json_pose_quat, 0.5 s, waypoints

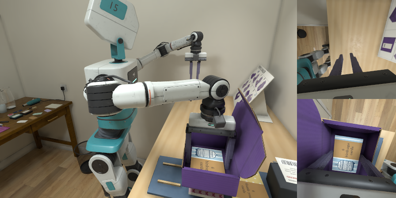R 486 -396 95, 0 0 -100, -99 13 0, 111. L 490 245 221, -1 0 -100, 100 0 -1, 29. Base. Camera 383 -880 498, -17 92 -35, 99 16 -4
{"right": {"position": [0.486, -0.396, 0.095], "rotation": [0.001, -0.660, 0.751, 0.002], "gripper": 0.111}, "left": {"position": [0.490, 0.245, 0.221], "rotation": [0.001, -0.707, -0.707, 0.003], "gripper": 0.029}, "base": [0.000, 0.000, 0.000]}

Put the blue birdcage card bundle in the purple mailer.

{"right": {"position": [0.486, -0.399, 0.077], "rotation": [0.001, -0.660, 0.751, -0.001], "gripper": 0.113}}
